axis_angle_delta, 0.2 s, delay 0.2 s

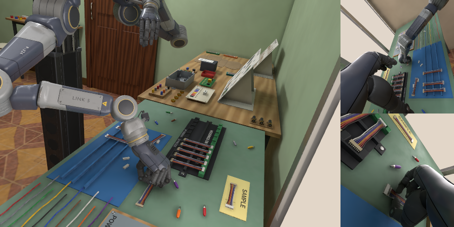R 469 -318 -2, 1 -21 -98, 100 1 1, 3, tips 17 33 107, 18 58 108, 7 45 63, -10 43 56, -22 42 51. L 249 40 319, 10 -24 -97, -37 89 -26, 96, tips 15 12 123, 21 -106 124, 4 -106 125, -13 -107 122, -28 -104 102. Base. Camera 633 -815 490, -25 87 -44, 94 33 12

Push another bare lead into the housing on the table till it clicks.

right position: -0.1 0.2 0.0; rotation: 0.26 -0.50 -0.83 0.1; gripper: 0.0; thumb: 0.0 0.3 -0.3; index: 0.1 -0.4 -0.3; middle: 0.0 0.0 0.1; ring: 0.0 0.0 0.0; little: 0.1 0.0 0.0
left position: 0.0 0.0 0.0
